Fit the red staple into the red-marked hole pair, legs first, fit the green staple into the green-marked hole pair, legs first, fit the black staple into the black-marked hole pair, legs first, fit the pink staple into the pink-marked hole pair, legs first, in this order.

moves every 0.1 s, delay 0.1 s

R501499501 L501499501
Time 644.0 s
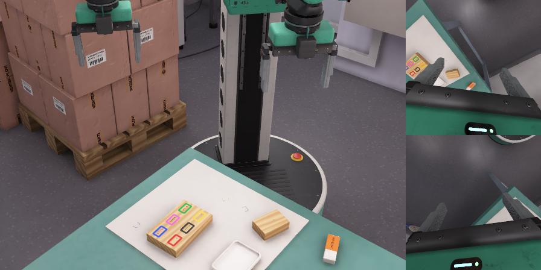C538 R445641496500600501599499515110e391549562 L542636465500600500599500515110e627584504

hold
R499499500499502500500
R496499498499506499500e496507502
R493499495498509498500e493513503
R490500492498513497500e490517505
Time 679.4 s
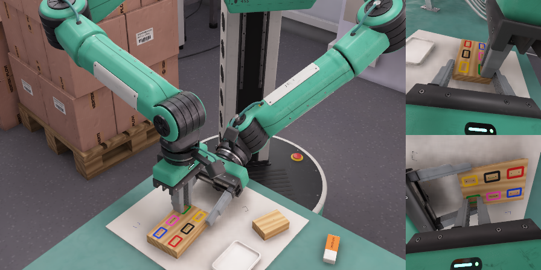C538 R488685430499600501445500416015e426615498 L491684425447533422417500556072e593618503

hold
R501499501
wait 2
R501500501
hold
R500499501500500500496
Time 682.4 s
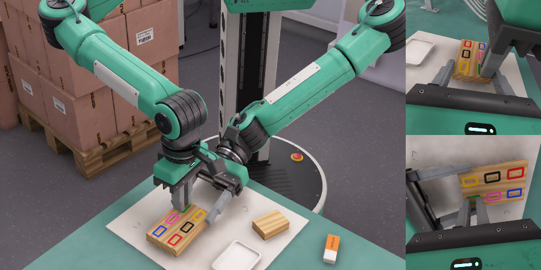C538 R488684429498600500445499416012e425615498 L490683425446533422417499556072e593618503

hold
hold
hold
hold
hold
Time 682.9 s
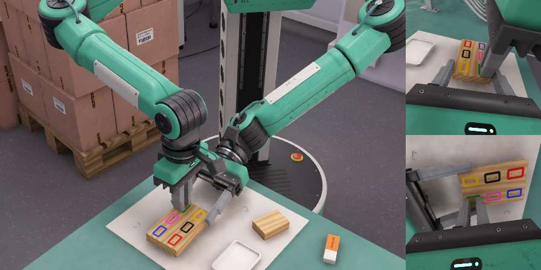C538 R488684429498600500445499416012e425615498 L490683425446533422417499556072e593618503

hold
R501493501
hold
hold
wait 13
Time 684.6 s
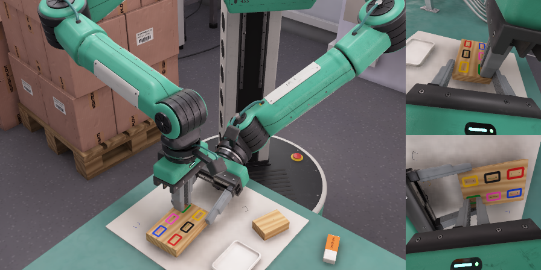C538 R488684429498600500446499416012e425614498 L490683425446533422417499556072e593618503

hold
hold
hold
hold
hold
hold
hold
hold
hold
hold
hold
hold
hold
hold
hold
hold
hold
hold
hold
hold
hold
hold
hold
hold
hold
hold
hold
hold
hold
hold
hold
hold
hold
hold
hold
hold
hold
hold
hold
hold
hold
hold
hold
hold
hold
hold
hold
hold
hold
hold
hold
hold
hold
hold
hold
hold
hold
hold
R501493501
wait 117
R501493502
hold
hold
hold
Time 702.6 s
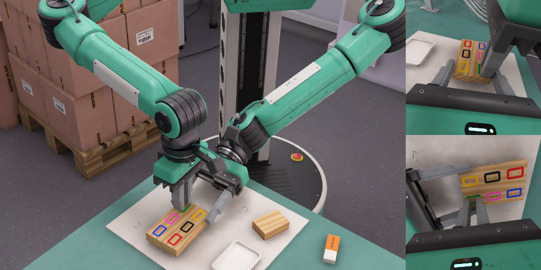C538 R488683429498600500445499416012e425614498 L490683425446533422418498557072e593618503

hold
hold
hold
hold
hold
hold
hold
hold
hold
hold
hold
hold
hold
hold
hold
hold
hold
hold
hold
hold
hold
hold
hold
hold
hold
hold
hold
hold
hold
hold
hold
hold
hold
hold
hold
hold
hold
hold
hold
hold
hold
hold
hold
hold
hold
hold
hold
hold
hold
hold
hold
hold
hold
R501493501
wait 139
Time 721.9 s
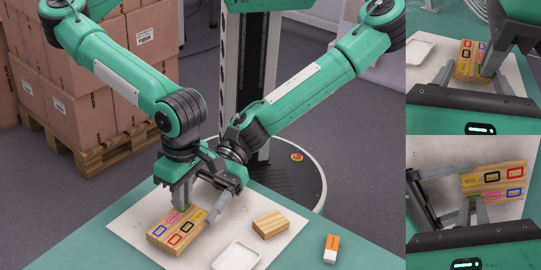C538 R488683429498600500446499416012e425614498 L490683425446533422417498556072e593618503

hold
hold
hold
hold
hold
hold
hold
hold
hold
hold
hold
hold
hold
hold
hold
hold
hold
hold
hold
hold
R501495501
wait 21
R501495501
hold
hold
hold
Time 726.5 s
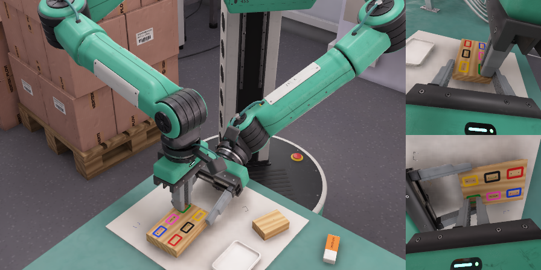C538 R488683429498600500446499416012e425614498 L491683425446533422417499556072e593618503

hold
hold
hold
hold
hold
hold
hold
R501495502
hold
hold
R501495501
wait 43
R501496501
hold
hold
hold
hold
hold
hold
hold
hold
hold
hold
hold
hold
hold
hold
hold
hold
hold
hold
hold
hold
hold
hold
hold
hold
hold
hold
hold
hold
hold
hold
hold
hold
hold
hold
R500495501
hold
hold
R501495502
hold
R501495501
hold
hold
hold
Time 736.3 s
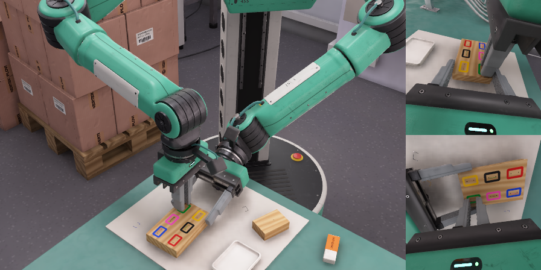C538 R488683429498600500445499416012e425614498 L490684425446533422417499556072e593618503

hold
hold
hold
hold
hold
hold
hold
hold
hold
hold
hold
R501494502
hold
hold
R501495501
hold
hold
hold
hold
hold
hold
R501494501
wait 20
R501494501
hold
hold
hold
hold
hold
hold
hold
hold
hold
hold
hold
hold
hold
hold
hold
hold
R501494502
hold
hold
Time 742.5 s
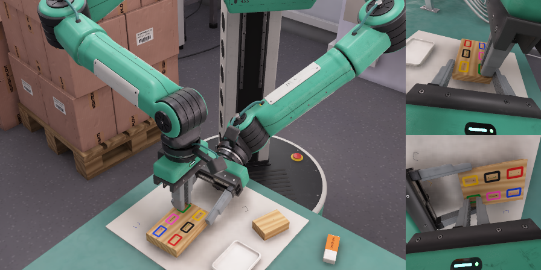C538 R488683429498600500446499416012e425614498 L490683425446533422417499556072e593618503

R501494501
hold
hold
hold
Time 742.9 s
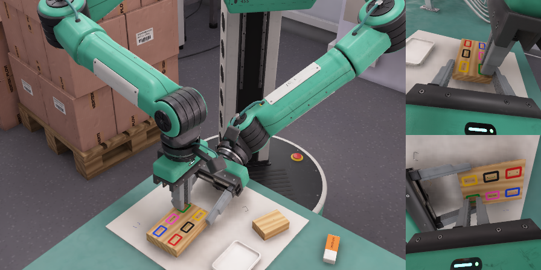C538 R488683429498600499445498416011e425614498 L491684425446533422418499557072e593618503

hold
hold
hold
hold
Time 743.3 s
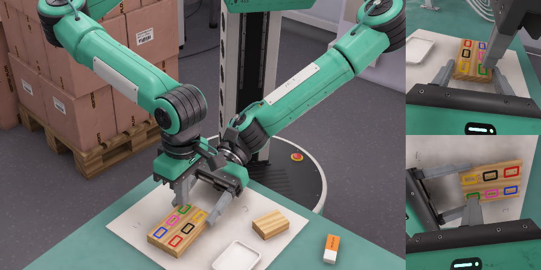C538 R488682429499600499446499416000e425614498 L491685425447534422417500556072e593618503

R501499501 L501499501500500500500
hold
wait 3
R503498497500508500516
R506498492500515500500
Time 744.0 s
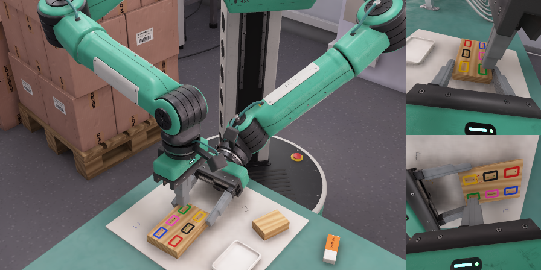C538 R488682429498600500445499417000e425614497 L491685425447534422417500556072e593618503

R509499490500518500500
R508499491500519500500
R507499492500519500500
R506498493499519500500
